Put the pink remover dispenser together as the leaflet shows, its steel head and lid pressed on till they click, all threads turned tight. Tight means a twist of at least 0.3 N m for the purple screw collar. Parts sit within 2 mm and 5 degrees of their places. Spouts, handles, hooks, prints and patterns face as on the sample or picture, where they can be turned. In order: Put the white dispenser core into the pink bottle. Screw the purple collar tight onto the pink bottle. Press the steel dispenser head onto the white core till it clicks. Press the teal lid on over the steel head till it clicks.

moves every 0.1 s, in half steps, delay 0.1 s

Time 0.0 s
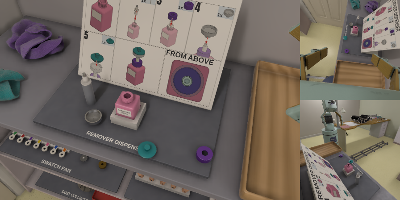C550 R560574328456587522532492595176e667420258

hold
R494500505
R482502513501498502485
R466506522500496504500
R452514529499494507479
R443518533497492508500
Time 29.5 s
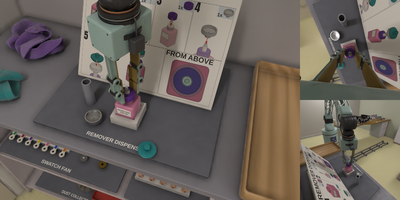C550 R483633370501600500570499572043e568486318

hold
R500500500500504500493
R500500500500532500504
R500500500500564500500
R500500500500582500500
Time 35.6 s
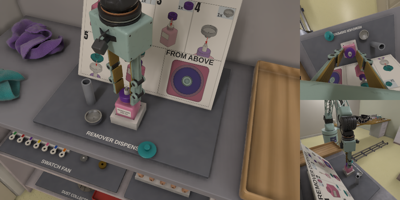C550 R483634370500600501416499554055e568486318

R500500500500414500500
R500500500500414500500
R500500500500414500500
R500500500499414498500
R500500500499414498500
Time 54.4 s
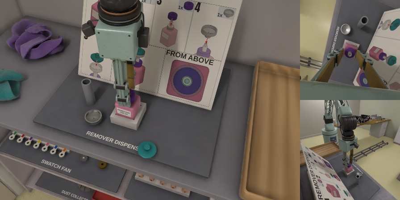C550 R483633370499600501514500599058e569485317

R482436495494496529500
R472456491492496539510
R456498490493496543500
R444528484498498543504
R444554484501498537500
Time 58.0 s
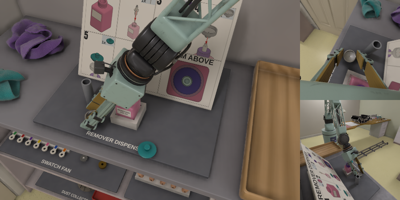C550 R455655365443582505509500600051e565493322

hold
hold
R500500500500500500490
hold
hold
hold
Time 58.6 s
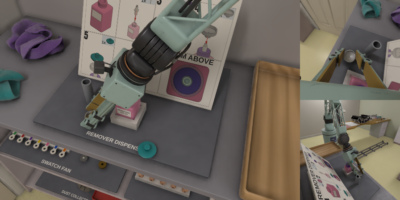C550 R455655365443582505509500600050e565493322

hold
R500488500
R503470501
R512442501500498500500
R521418503500496500500
R536404507499494498500
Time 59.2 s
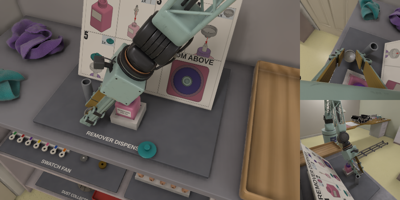C550 R456649365443582505509500600050e568489320

R551400510499492498500
R562404511499492498500
R568408513499492498500
R572418513499492498500
R570432514497492499500
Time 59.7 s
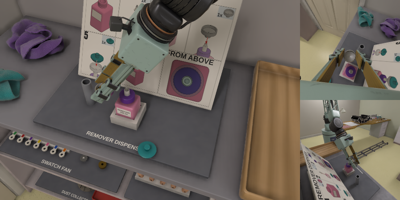C550 R469625368442582503504499600050e584471318

R560460510497492499500
R543488507
R521514503498496496500
R510522502
R503520501
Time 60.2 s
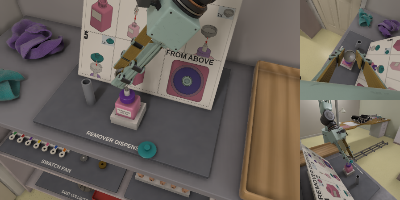C550 R482616370443582499499500600050e595463318

hold
hold
R500500500
hold
hold
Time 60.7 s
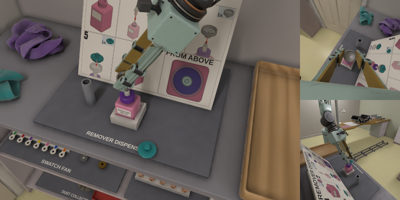C550 R482618370443582499498500600050e594464319

hold
R501510502
R501520502501500502500
R499526503
R500524500
R500524500
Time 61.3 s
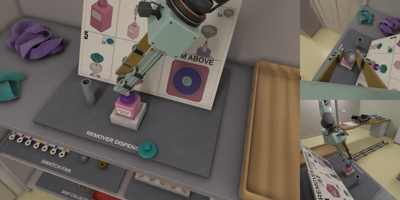C550 R482622371443582499498500600050e592466321

R500528500499500498500
R500526500
R500528500501500497500
R499530498
hold
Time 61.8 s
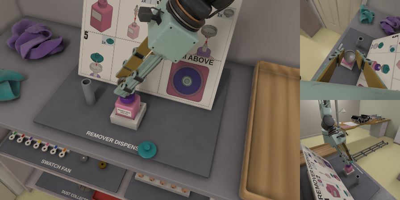C550 R482624370443582499498500600050e591467322

R500522500
R500512500
R500504500500498500500
R500496500
R500494500
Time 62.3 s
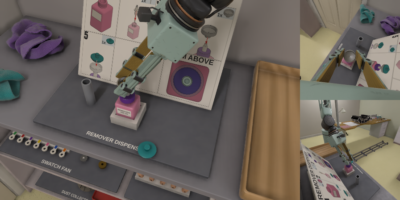C550 R482624371443582499498500600050e591467321

hold
hold
hold
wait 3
R500502500
R500506500500500500517
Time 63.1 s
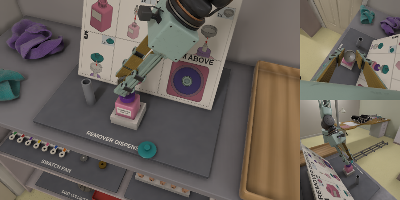C550 R482623370443582499498500600050e592467321

R500506500
hold
hold
hold
hold
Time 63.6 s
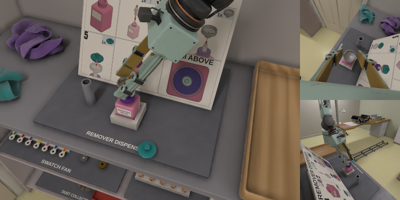C550 R482624371443582499498500600067e591467322

R506488499
R513474499
R525456493500500500497
R538454482500500500490
R552470465
R562498447500500500489
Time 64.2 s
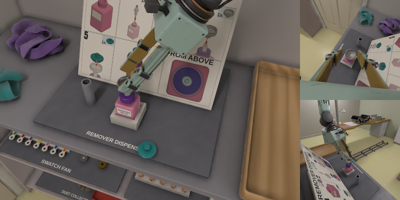C550 R488616368442582499498499600057e599459317

R554526440499500503500
R546538442498498505496
R541544446497496508500
R538550449496496511500
R535556447497496512500
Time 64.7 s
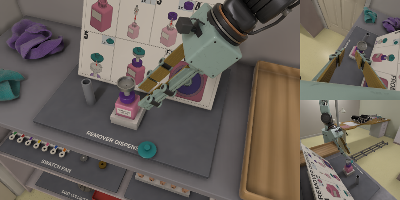C550 R500621355439579499498499600048e601456315

R532564446497496512500
R526572446498494514500
R515578451498494519500
R501570464498496519500
R492550482499498512500
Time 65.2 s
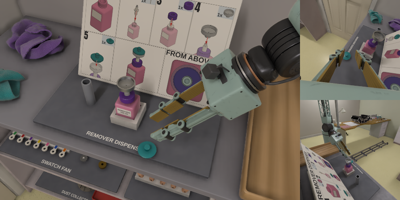C550 R507640341427569496495499600048e591470325

R490526493498498505500
R493510499
R498504501498498501500
hold
hold
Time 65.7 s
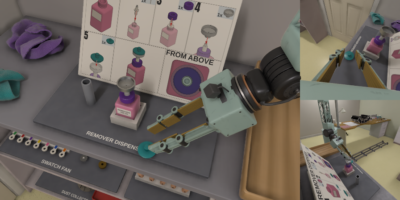C550 R506645340425566495494500600048e588474328

hold
hold
hold
R493510499
R484522499
R477534497
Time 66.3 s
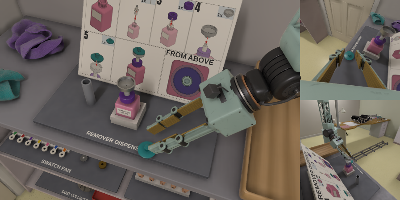C550 R505646340425566495493500600048e588475328

R476536496
R481528498
R487520500
R496508500
hold
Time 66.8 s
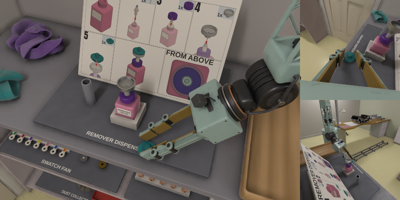C550 R500653339425565495493500600048e581482330

hold
R502500499502500499462
hold
R500500500500500500500
hold
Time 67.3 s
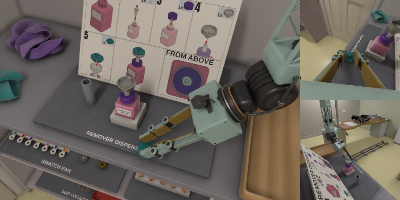C550 R500653339425566495493500600028e581482329

hold
hold
hold
R500500500500500500493
hold
hold
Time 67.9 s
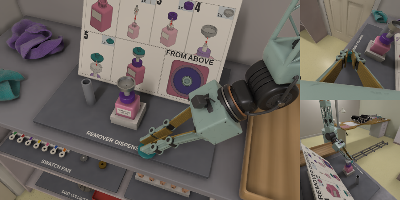C550 R500653339425566495493500600015e581482329

hold
hold
R500488500
R500470500
R499442503
R498418505
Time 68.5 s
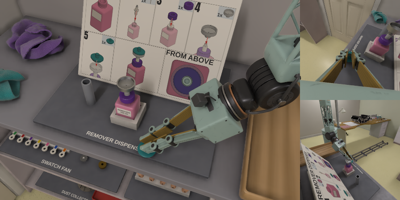C550 R500649339425565495493500600015e584477327

R494400511499502498500
R488392523500504500500
R480394538500506500500
R475400551500506500500
R469410563500506500500
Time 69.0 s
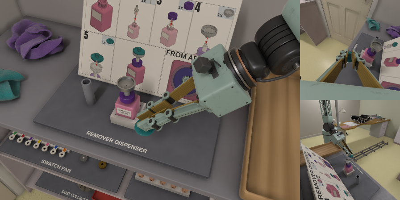C550 R498627344425566497496500600015e596462318

R463422574501508502500
R459438583502510504500
R458454585502510504500
R463484574502510504500
R473510556502510504500
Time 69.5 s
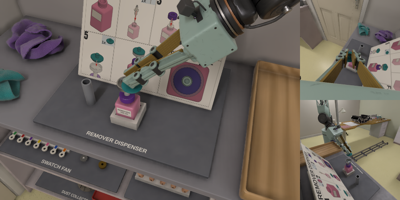C550 R489608363425566501502500600015e603456316

R483524530
R493526510502506504500
R500520500
R499510498
hold
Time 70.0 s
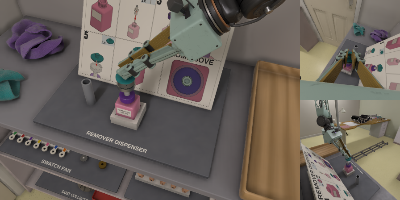C550 R485612370424565505507500600015e600461321

hold
R500500500499500498500
hold
hold
hold
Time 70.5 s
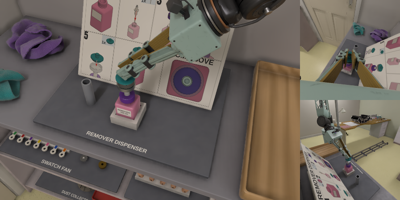C550 R485612370425566505507500600015e599461321

R500510500
R500520500
R500526500
R500524500
R500522500502500499500
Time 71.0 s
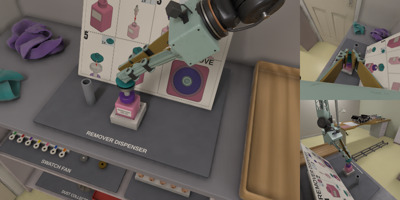C550 R485616370425566505507500600015e598462322

R498522501501500497500
R500528500500500496500
R498532501499500494500
R500534500
hold
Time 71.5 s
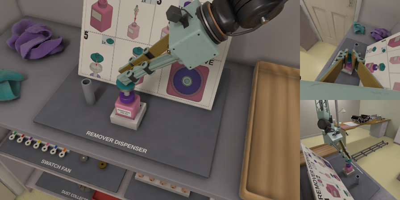C550 R485617370424565505507500600015e597464323

R500524500
R499514498500500496500
R499504498
R500498500499500498500
R500496500
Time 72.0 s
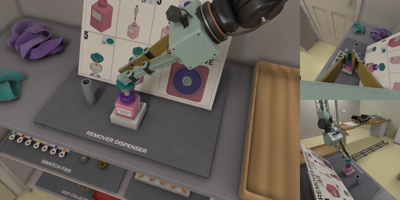C550 R485617370425566506507499600015e597463322

R500494500
R500496500
hold
hold
hold
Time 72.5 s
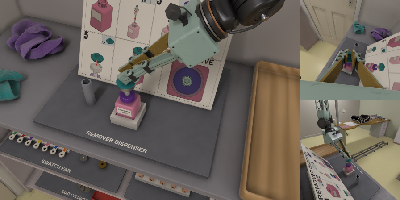C550 R485616370425566505507500600015e598463322

hold
R500502500
R500506500500500500517
R500506500
hold
hold
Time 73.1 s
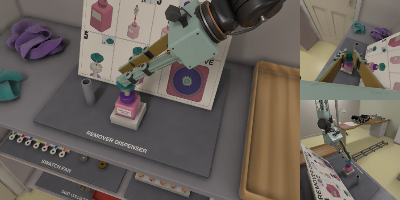C550 R485617370425566505507500600032e597463322

hold
hold
R506490499
R513476499500500500510
R528452498
R540434497500500500526
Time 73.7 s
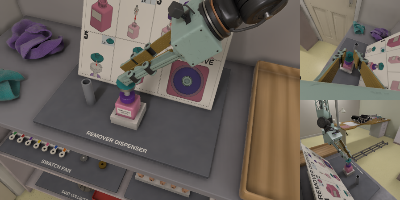C550 R487614370425566505507500600032e599462322

R553418496
R559412495500500500512
R560418497
R556428497
R541450499
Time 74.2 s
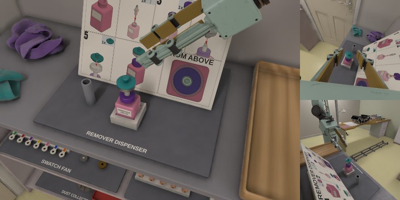C550 R501594369425565506508499600060e615448313

R526472499
R513490499
hold
hold
R500498500
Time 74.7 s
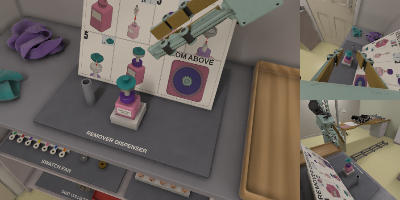C550 R506588369425566506507499600060e622443309

hold
hold
hold
hold
hold
